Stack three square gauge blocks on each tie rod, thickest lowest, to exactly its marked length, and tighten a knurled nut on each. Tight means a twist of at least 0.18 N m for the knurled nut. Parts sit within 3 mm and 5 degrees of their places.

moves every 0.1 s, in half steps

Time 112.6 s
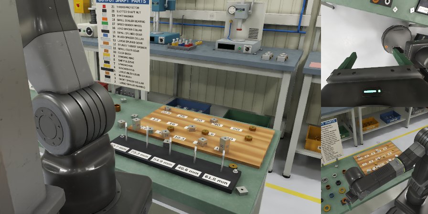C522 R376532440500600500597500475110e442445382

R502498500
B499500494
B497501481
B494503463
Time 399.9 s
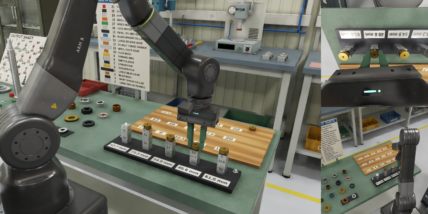C522 R532600429500600500415500552024e473472411

R498498500500568500500
R498498500500524500500
R498498500500504500500
hold
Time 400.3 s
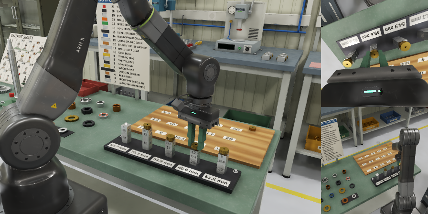C522 R532600429500600500427500569024e473472411

hold
R498498500500500500515
R498498500500500500509
hold
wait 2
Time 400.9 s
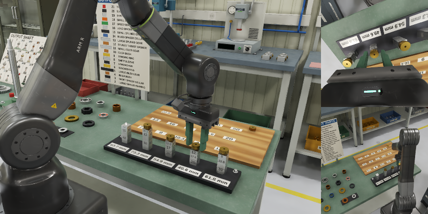C522 R532600429500600500427500569034e473472411

hold
R498500499500492500500
R498500499500452500500
R498500499500410500500
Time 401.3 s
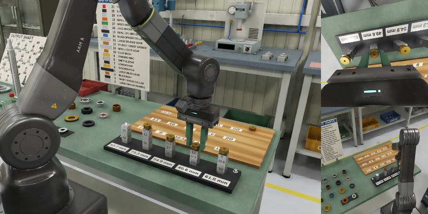C522 R532600429500600500413500549033e473472411

R500498498500390500500
R500498500500388500500
R498498500500386500500
R498500500500386500500
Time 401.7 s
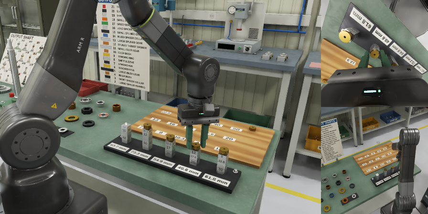C522 R532600429500600500402500479033e474472411

R498498499500386500500
R498498499500386500500
R498498499500386500500
R498500500500386500500
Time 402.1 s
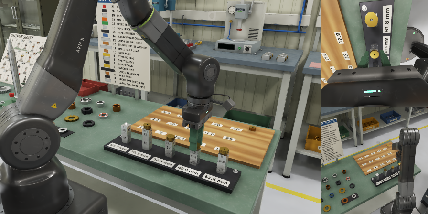C522 R532600429500600500460500408033e473472411

R498500500500386500500
R498498500500386500500
R498498499500386500500
R500498498500386500500
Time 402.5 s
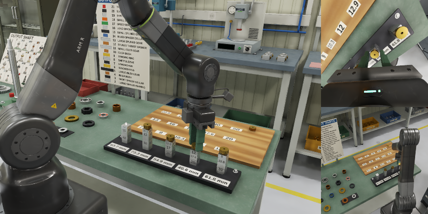C522 R532600429500600500542500409033e473472411

R500498498500386500500
R498498500500384500500
R498500500500384500500
R498500500500386500500
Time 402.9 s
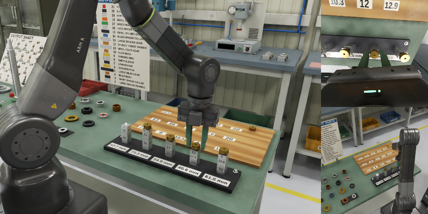C522 R532600429500600500596500472033e474472411

R498498499500386500500
R498498499500386500500
R498498499500386500500
R498500500500386500500
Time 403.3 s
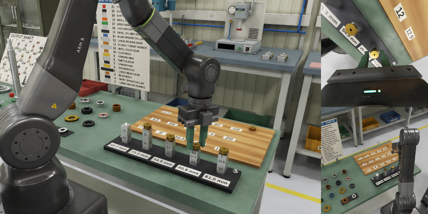C522 R532600429499600500585501553033e474472411

R498498500502386500500
R498498500502386500500
R498498499500386498500
R498500499500394498468
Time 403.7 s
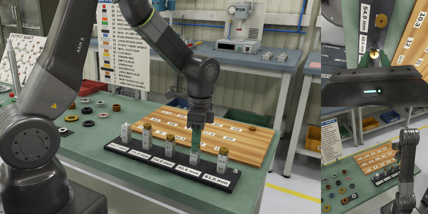C522 R532600429500600500517500599033e474472411

R498500499500432500500
hold
R500498500
R500498500500508500500
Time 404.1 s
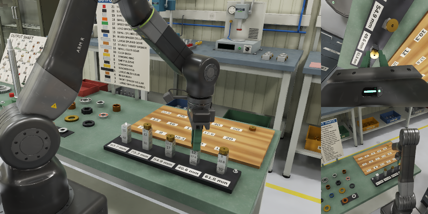C522 R532600429500600500497500600024e474472411

R500498500500546500500
R500498500500590500500
R500498500500612500500
R500498500500616500500
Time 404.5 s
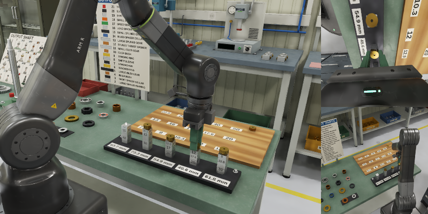C522 R532600429500600500558500582024e474472411

R500498500500616500500
R500498500500614500500
R500498500500614500500
R500498498500614500500
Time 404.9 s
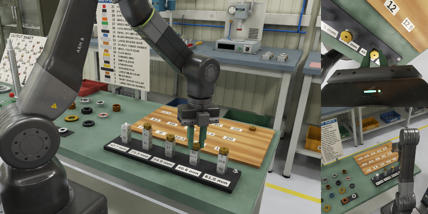C522 R532600429500600500599500511024e474472411

R500498498500614500500
R498498499500614500500
R498498499500616500500
R498498499500616500500
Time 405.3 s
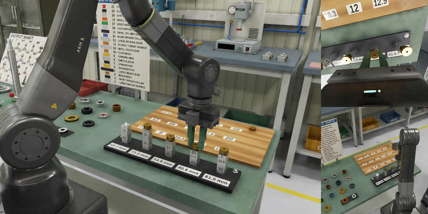C522 R532600429500600500574500432024e474472411

R498498499498614500500
R498498499500614500500
R498498499500614500500
R498498500500614500500
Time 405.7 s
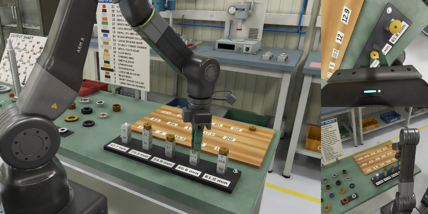C522 R532600429500600500499500400024e474472411

R498498500500614500500
R498498500500614500500
R498498500500614500500
R498498500500614500500
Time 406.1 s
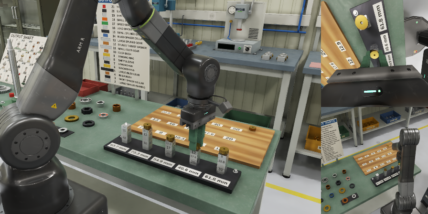C522 R532600429500600500424500435024e474472411

R498498500500614500500
R498498500500616500500
R498498500500616500500
R498498500500614500500
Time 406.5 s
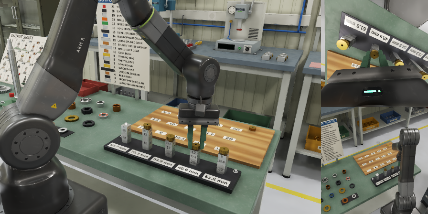C522 R532600429500600500401500514024e474472411

R499498502500614500500
R499498502500606500500
R499498502500568500500
hold
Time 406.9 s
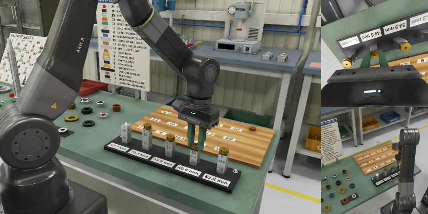C522 R532600429500600500427500568024e474472411

hold
hold
R500498500500500500515
R500498500500500500509
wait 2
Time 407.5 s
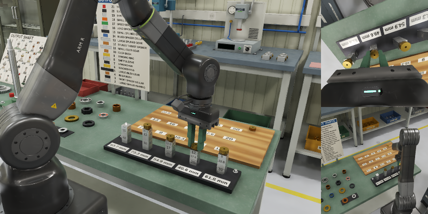C522 R532600429500600500428500569024e474472411

hold
hold
R498500500500472500500
R498500500500426500500
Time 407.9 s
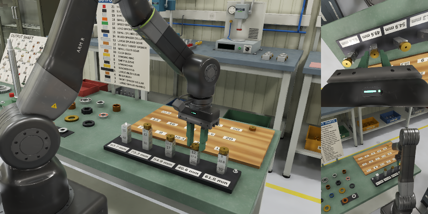C522 R532600429500600500422500563033e474472411

R498498499500394500500
R498498499500384500500
R498498499500382500500
R498498500500382500500
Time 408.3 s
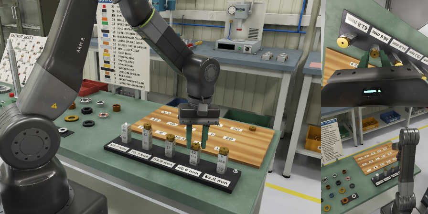C522 R532600429500600500401500486033e474472411

R498498500500382500500
R498500500500382500500
R498500499500382500500
R498498499500382500500
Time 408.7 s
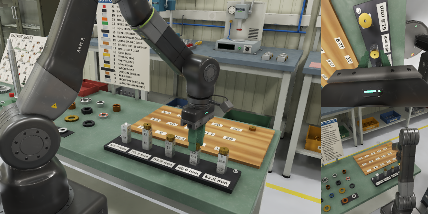C522 R532600429500600500447500415033e474472411

R498498499500382500500
R498498500500384500500
R500498500500384500500
R500498500500382500500
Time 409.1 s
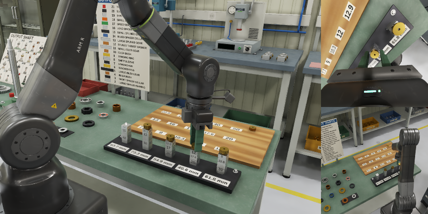C522 R532600429500600500530500405033e474472411

R498500499500382500500
R498500499500382500500
R498498499500382500500
R498498500500382500500
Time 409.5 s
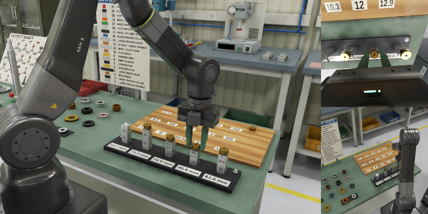C522 R532600429500600500592500462033e474472411

R498498500500408500468
R498500500500454500500
hold
hold
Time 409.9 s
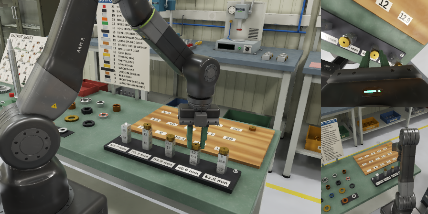C522 R532600429500600500600500503024e474472411

hold
hold
R498498499500526500500
R498498499500570500500
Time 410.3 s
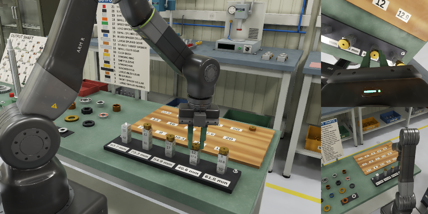C522 R532600429500600500599500489024e474472411

R498498499500602500500
R498498499500614500500
R498498499500616500500
R498498499500616500500
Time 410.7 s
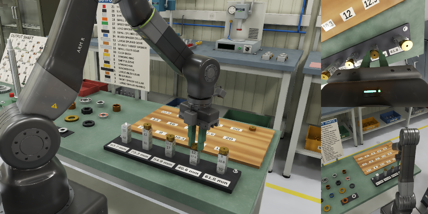C522 R532600429500600500559500419024e474472411

R498498499500614500500
R498498499500614500500
R498498499500616500500
R498498500500616500500
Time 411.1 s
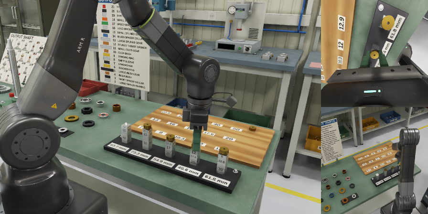C522 R532601429500600500478500403024e474472411

R496498501500614500500
R496498501500614500500
R498498500500616500500
R498498500500616500500
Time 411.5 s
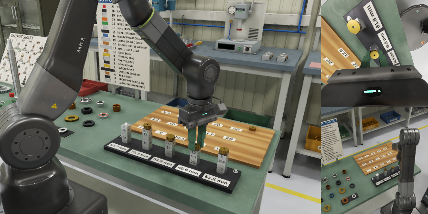C522 R532601429500600500412500453024e474472411

R498498500500604500500
R498498500500586500500
R499498502500566500500
R499498502500550500500
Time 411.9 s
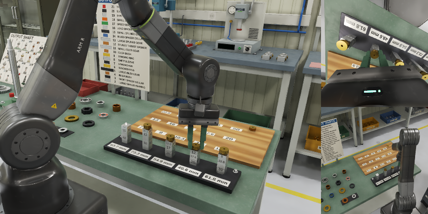C522 R532601429500600500400500509024e474472411

R499498502500532500500
R499498502502516500500
hold
hold
R498498500500500500515
